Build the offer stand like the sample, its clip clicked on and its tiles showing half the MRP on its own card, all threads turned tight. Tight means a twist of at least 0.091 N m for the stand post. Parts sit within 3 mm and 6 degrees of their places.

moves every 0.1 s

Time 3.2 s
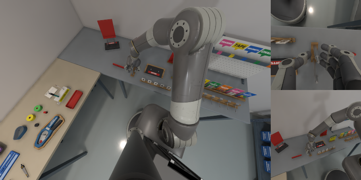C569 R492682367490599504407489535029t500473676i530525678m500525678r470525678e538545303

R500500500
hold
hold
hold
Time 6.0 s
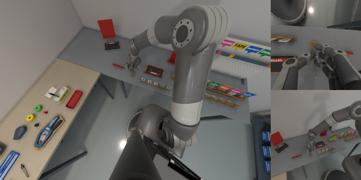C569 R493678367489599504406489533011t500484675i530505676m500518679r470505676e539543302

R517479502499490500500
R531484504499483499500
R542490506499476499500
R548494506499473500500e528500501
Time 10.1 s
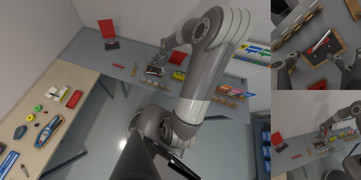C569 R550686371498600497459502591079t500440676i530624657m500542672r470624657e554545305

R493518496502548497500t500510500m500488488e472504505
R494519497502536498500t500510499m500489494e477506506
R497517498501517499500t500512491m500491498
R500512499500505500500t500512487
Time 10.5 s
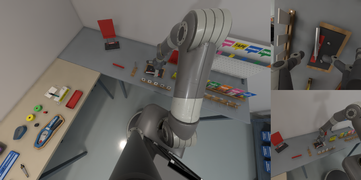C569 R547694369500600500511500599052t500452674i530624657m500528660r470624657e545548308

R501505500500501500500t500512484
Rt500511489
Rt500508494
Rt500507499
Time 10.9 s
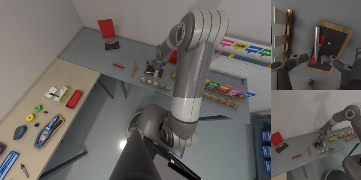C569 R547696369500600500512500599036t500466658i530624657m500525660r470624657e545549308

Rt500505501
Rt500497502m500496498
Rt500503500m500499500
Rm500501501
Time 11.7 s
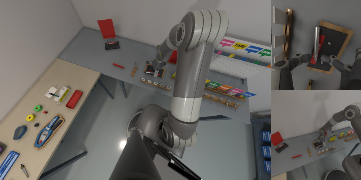C569 R547696369500600500512500599028t500473658i530624657m500525660r470624657e545549309

R499514500501500500500
R500512500
R500507500
R500503500
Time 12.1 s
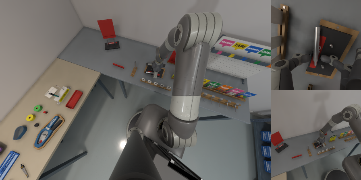C569 R547701370500600500512500599028t500473658i530624657m500525660r470624657e545552311

hold
hold
hold
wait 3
Re510500501
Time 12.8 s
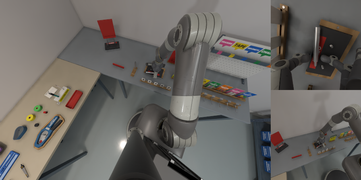C569 R547701370500600501512499599028t500473658i530624657m500525660r470624657e545552311

Re519500501
R501500500e521501500
Re520502500
Re520502500
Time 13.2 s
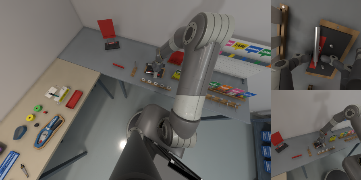C569 R547701370501600501512499599028t500473658i530624657m500525660r470624657e553552311

Re521502500
Re521503500
Re521504500
Rt500502500m500497500e521504500
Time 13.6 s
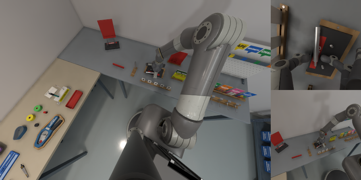C569 R547701370501600501512499599028t500473658i530624657m500525660r470624657e562554311

Rt500505500m500495500
R500502501499499500500m500495500
Rt500504500m500495500
R500500500t500503500m500495500
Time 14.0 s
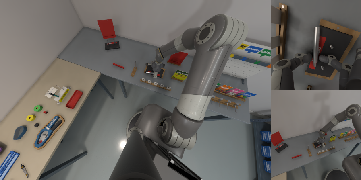C569 R547702370501600500511500599018t500478658i530624657m500519660r470624657e565555312

Rt500503500m500495500
Rt500504500m500495500
Rt500504500m500495500
Rt500500499m500499499
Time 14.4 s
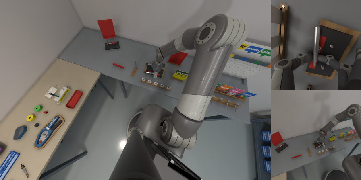C569 R547702370501600500511500599012t500480659i530624657m500515661r470624657e565555312

Rt500501498i500496504m500496497r500496504
Rt500502497i500493506m500494496r500493506
Ri500493506m500495497r500493506
Rt500504499i500492506m500494498r500492506
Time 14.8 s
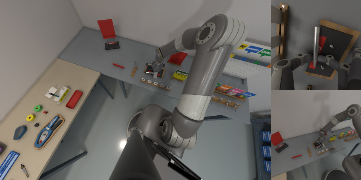C569 R547702370501600500511500599011t500480657i530618663m500514659r470618663e565555312

Ri500492506m500495498r500492506
Ri500492506r500492506
Ri500492505r500492505
Ri500492505r500492505
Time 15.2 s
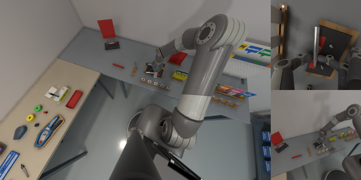C569 R547702370501600500511500599011t500480658i530612667m500514660r470608670e565555312

R500493499i500492505r500493504
R500484499i500492505m500494497r500493504
R495475500502497499500i500492505
R488469501505494498500
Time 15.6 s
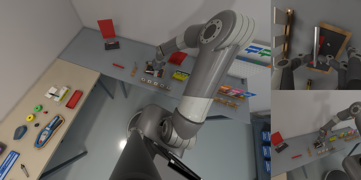C569 R546695370501600502509498600011t500480658i530603673m500514660r470601674e564550308

R480471501509490496500i500496502r500497501
R474476501512487494500
R472482501513485492500r500497501
R471486502513485491500i500498501r500496501e464485483
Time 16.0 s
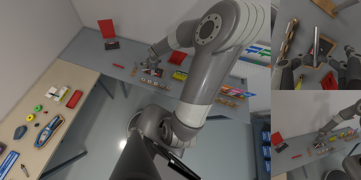C569 R535684371509597522486479597011t500480658i530599675m500514660r470597675e552540299

R472489502513486491500e467490486
R474492501512487490500e468493487
R474492500511487490500e469496489
R474493501511488490500e470498491
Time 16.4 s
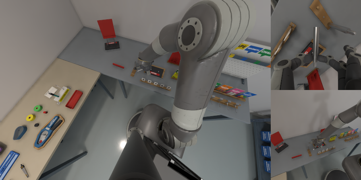C569 R523680372515590542463466587011t500480658i530598675m500514660r470594676e539537293

R474493502511488489500e471500494
R473493502511488487500e471503495
R472492502512488486500
R471492502512488485500
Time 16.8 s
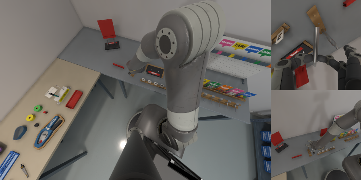C569 R513677373521579557444462574011t500480658i530598675m500514660r470594676e526538290

R470492502512488485500
R471493502511489484500
R471493502511490483500
R471494502511491483500
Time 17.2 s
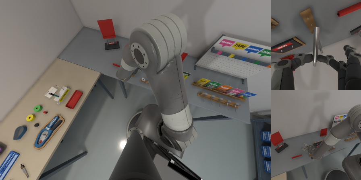C569 R499673374527562574424467556011t500480658i530598675m500514660r470594676e512543289

R472495502511492483500
R472496502510492482500
R472499502510493481500
R471504502510494481500
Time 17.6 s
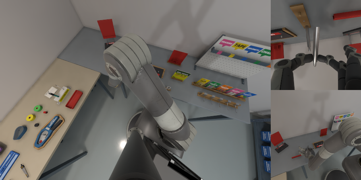C569 R485671375532539587410484540011t500480658i530598675m500514660r470594676e495552287

R473511502510495482500
R477522502509496484500
R483527501506497488500
R492524501503498494500
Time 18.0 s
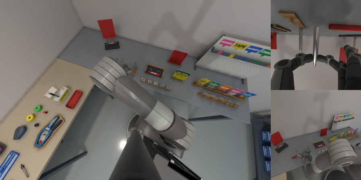C569 R476680376534522592406500534011t500480658i530598675m500514660r470594676e478571285

R499517500
R501513499
R500509500
R500504500
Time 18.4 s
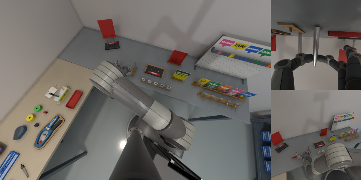C569 R476685376533521592406500534011t500480658i530598675m500514660r470594676e474577286

hold
hold
hold
R500502500
R500504500
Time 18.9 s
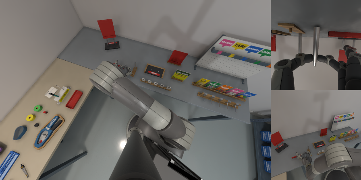C569 R476685376533521592406500534011t500480658i530598675m500514660r470594676e474578286

R500503498496500501500
R499502496492500503500
R499501496491500504500
R499501497491500504500
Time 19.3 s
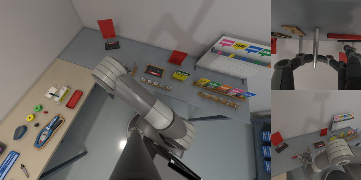C569 R475686375532529590406500534010t500480658i530598675m500514660r470594676e478573288

R499500497491500503500
R499500497490500503500
R499500497490500504500
R499500497491500504500
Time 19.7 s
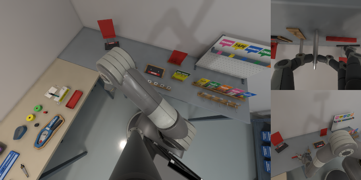C569 R475687373530545584406500534010t500481658i530598675m500513659r470594676e485565290

R499500497491500504500m500496499r500501500
R499501497490500504500t500502499i500502498m500497499r500505498
R500501498490500504500i500506496r500509496
R500501499489500504500i500509495r500511495
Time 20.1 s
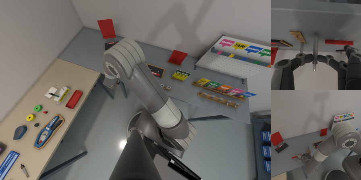C569 R474687372527558577406500534009t500481658i530600674m500513660r470599674e493559293

R500500500488500504500i500508496r500509495
R501499501487500505500t500502499
R501500501486500506500i500500499m500496499r500500499
R501500501486500505500t500503499i500497501m500496498r500497502
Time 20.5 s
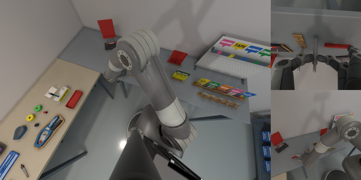C569 R474687371524571566406500534009t500481658i530607670m500513660r470607670e503554296

R501500501486500505500i500495503m500495498r500494503
R500500501486500506500i500494504r500494504
R501501501486501506500i500493504r500493504
R501501501486501505500i500494503r500494503
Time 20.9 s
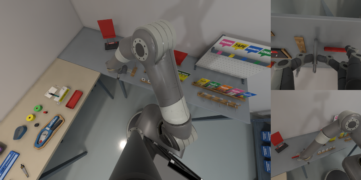C569 R474688371517587547406500534009t500481658i530600674m500513660r470600674e514552302

R501502501486500505500
R501502501486500505500i500497501r500497501
R501502501486500506500
R501502501486500506500
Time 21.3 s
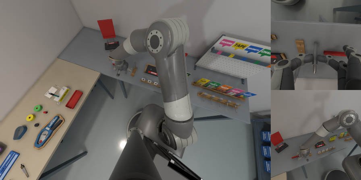C569 R474688371510595528406500534009t500481658i530595676m500513660r470595676e524554309

R502502501485500505500
R502502501485500505500
R501503501486500505500
R501503500487500505500
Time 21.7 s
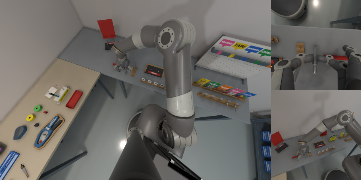C569 R474688371502600507406500534009t500481658i530595676m500513660r470595676e534560316

R501502500491501503500
hold
hold
R501502498500500500500
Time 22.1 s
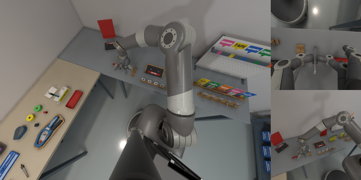C569 R474688371499600500406500534008t500481658i530595676m500513660r470595676e537563319

R501502499
hold
Rt500503499
Ri500504498m500498500r500504498
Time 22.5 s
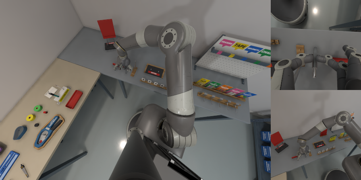C569 R474689371499600500406499534003t500483657i530595676m500509658r470595676e537563319

Rt500502500i500507497m500499500r500507497
Rt500502501i500529481m500499502r500529481
Rt500504501m500498502
Rt500505501
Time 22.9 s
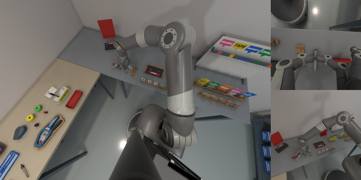C569 R474689371499600500406500534000t500485658i530618662m500508660r470618662e537563319

Rt500505500
Rt500500499m500498499
Rt500501499i500499502m500496498r500499502
Rt500495504i500495504m500501502r500495504
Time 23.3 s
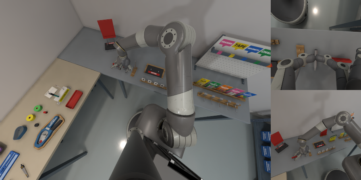C569 R474689371499600500406500534000t500487658i530625657m500508660r470624657e537563319

Rt500476517i500486511m500524517r500486511
Rt500445523i500480514m500551523r500480514
Rt500431514i500477513m500564516r500479513
Rt500445502i500485507m500556501r500479511
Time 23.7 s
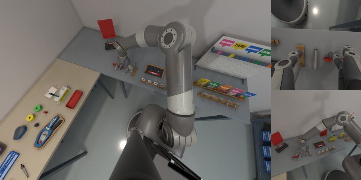C569 R474689371499600500406500534110t500431682i530595678m500564684r470602673e537563319

Ri500493502m500533495
Rt500487496i500496500m500518495
Rt500493497i500499499
R501500500t500498498i500500498m500501499r500496501
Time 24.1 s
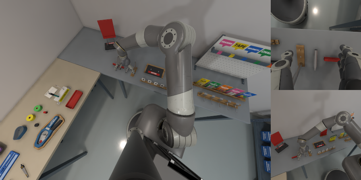C569 R474689371499600500406500534152t500411677i530588680m500589679r470591678e537563319

R508494504t500507498i500492498m500490499r500488500
R517486509501500502500t500510499i500491498m500489499r500487500
R526478514502500504500t500511499i500491499m500490499r500489500
R534472518502500504500t500508500i500489500m500489500r500488500
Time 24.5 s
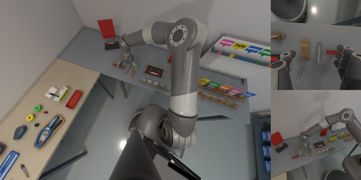C569 R482681376496600502406496534131t500421676i530577678m500576678r470576678e543560317

R537471520501500504500t500507500i500488500m500488500r500488500
R537474520501500504500t500506500i500488500m500488500r500489500
R531486517501500504500t500506500i500489500m500488500r500488500
R522498513501500503500t500507500i500488500m500488500r500488500
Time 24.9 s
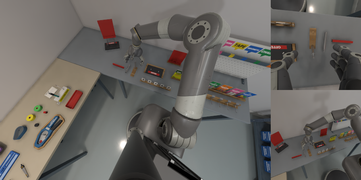C569 R496673384490599504406490534112t500428676i530564678m500563678r470563678e556555314

R512510507t500508500i500488500m500488500r500488500
R504517503t500509500i500488500m500488500r500488500
R500518500t500510500i500488500m500488500r500488500
R500516499t500511500i500488500m500488500r500488500
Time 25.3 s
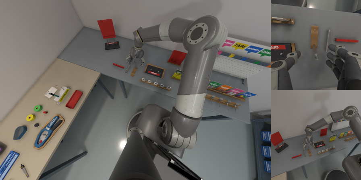C569 R499680385489599503407489534085t500438676i530547678m500546678r470546678e558558316

R500510500t500511500i500488500m500488500r500488500
R500503500t500511500i500488500m500488500r500488500
Rt500510500i500488500m500488500r500488500
Rt500511500i500488500m500488500r500488500
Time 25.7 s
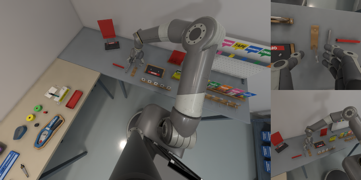C569 R499681386489599504407489534061t500449676i530535678m500534678r470534678e557560317

Rt500512500i500495500m500495500r500495500
Rt500512500i500495500m500495500r500495500
Rt500513500i500496500
Rt500513499
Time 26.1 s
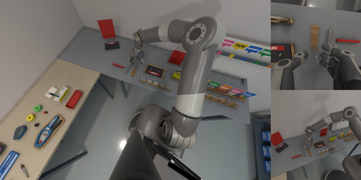C569 R499681386489599504407489534038t500464677i530526678m500526678r470526678e557560317

Rt500504499m500498500r500497500
Rt500512496i500493498m500493498r500493498
Rt500505500i500497500m500497500r500497500
Ri500495500m500496500r500496500
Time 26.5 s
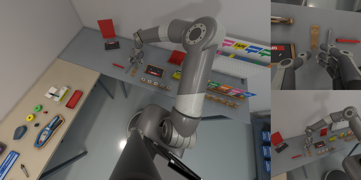C569 R499681386489599504407489534025t500473675i530522678m500521678r470521678e557560317

R501501499t500502502i500497501m500497501r500497501
Rt500504500i500496500m500496500r500496500
Rt500505500i500495500m500495500r500495500
R500499500t500505500i500495500m500495500r500495500
